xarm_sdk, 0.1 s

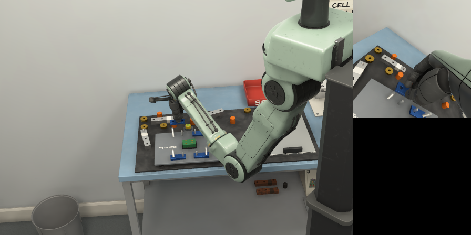R 666 -133 113, 6 -3 -100, 69 -72 6, 3, tips 18 46 149, 30 66 150, 8 71 150, -13 51 67. Base. Camera -502 911 1222, 61 -54 -58, -70 -71 -8
arm.set_servo_cartesian([666.0, -132.8, 113.1, 176.6, -1.2, 43.7])
arm.set_gripper_position(25)
arm.move_thumb(17.9, 45.8, 148.5)
arm.move_index(30.3, 65.5, 149.6)
arm.move_middle(8.3, 71.1, 150.2)
arm.move_ring(-13.3, 50.8, 67.3)
base.move(0.0, 0.0, 0.0)

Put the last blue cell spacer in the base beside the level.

arm.set_servo_cartesian([661.2, -124.3, 103.6, 177.1, -1.0, 42.9])
arm.set_gripper_position(0)
arm.move_thumb(21.3, 60.2, 143.6)
arm.move_index(29.1, 59.7, 147.3)
arm.move_middle(7.7, 63.6, 146.9)
arm.move_ring(-13.3, 50.8, 67.2)
base.move(-0.1, 0.0, 0.0)
